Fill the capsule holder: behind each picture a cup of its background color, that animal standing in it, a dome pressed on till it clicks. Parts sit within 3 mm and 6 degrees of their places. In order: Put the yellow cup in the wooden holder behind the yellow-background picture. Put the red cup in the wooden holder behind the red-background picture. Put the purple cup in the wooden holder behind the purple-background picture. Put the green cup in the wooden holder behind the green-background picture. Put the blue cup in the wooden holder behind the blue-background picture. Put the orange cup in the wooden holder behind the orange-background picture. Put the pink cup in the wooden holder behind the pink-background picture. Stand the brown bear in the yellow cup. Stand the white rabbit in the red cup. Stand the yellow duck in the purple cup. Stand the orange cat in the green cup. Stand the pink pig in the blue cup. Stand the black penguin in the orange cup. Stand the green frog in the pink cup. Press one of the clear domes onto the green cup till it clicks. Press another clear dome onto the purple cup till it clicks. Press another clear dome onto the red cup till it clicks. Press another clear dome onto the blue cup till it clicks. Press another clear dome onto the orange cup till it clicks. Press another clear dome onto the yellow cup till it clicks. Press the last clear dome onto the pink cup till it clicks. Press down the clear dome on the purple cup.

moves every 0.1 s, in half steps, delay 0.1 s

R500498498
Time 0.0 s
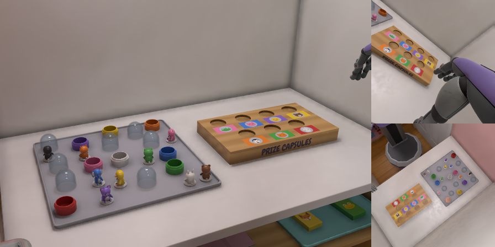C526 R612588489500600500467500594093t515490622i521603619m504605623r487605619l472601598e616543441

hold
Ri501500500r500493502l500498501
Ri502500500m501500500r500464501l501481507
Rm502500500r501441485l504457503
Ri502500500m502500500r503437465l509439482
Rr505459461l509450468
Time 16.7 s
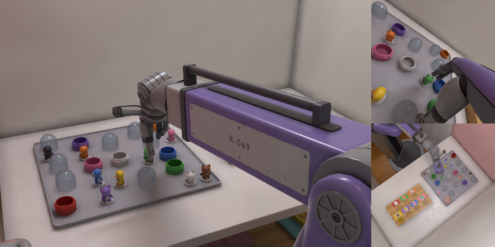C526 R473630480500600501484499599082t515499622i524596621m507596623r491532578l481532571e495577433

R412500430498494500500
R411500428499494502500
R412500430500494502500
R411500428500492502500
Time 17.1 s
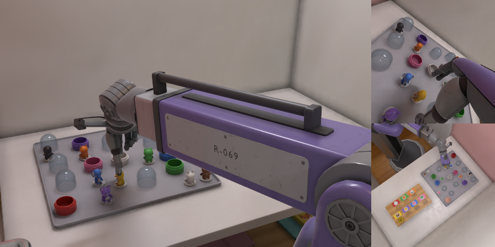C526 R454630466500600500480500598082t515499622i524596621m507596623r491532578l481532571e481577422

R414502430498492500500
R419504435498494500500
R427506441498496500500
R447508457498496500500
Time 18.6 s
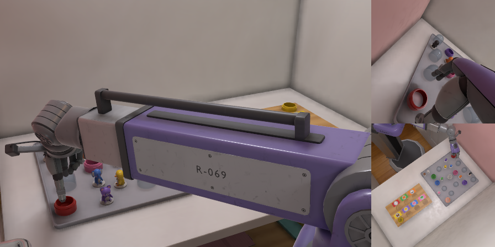C526 R428632445500600500474500597082t515499622i524596621m507596623r491531578l481532571e460579406

R502498501
hold
hold
R500520500t500502500i500489502m500497500
R498542499t500506500i500485502m500493500
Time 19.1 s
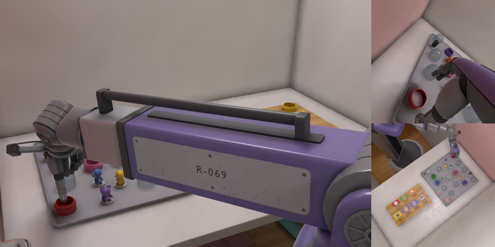C526 R429633446500600500474500597082t515499622i524595621m507596623r491531578l481532571e461579406

R498552499t500509500i500483501m500490500
R500548500t500511500i500489500m500489500
R502536500t500510500i500492500m500489500
R502522500t500508500i500497500m500489500
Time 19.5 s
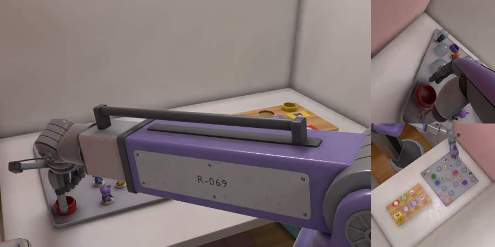C526 R428643445500600500474500597058t515508622i524577623m507585623r491531578l481532571e460587406

R502508500t500507500i500496500m500495500
Rt500507500i500498500m500495500
R502498501500500502500t500503500i500497500m500499500
Rt500503499i500494499m500496499r500499499l501500499
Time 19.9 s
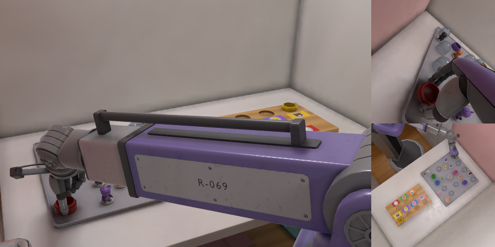C526 R428645445500600500474500597045t515516623i524575623m507577623r491531578l481532571e460590406

Rt501509497i499490498m500493498r500499496l502499497
R502496500t501515496i499488498m499491497l502499496
R502482500t501517497i499491499m499493499r500499496
R504462501t501518496i499488498m499491498r500499496l502500496
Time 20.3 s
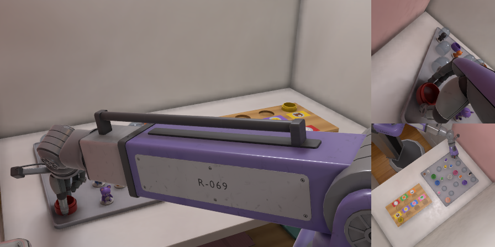C526 R428644445500600500474500597043t515516622i524572623m506574622r492531575l482531567e460590406

R519440512r500499496l502500496
R538426524500502500500i499488498m500491498r500499496
R565436540500506500500r500499496l501499496
R586456552500506500500
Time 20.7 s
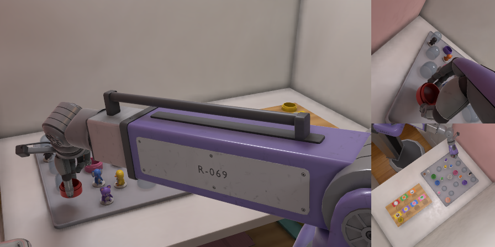C526 R433632449499600500475500597042t515516622i524572623m506574623r492529572l484531563e464581408

R598480559500508500500r500499496l500500497
R601492561500508500500r500499496l500500498
R601498561501508498500
R601498563501508498500r500500496l500501498
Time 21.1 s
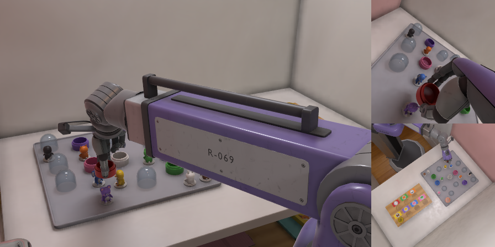C526 R453628461499600500480500598042t515516622i524572623m506574623r492528568l483530559e479576416

R601500561500508500500
R601498563500508500500
R601498561502508500500r500500497
R601498563501508498500
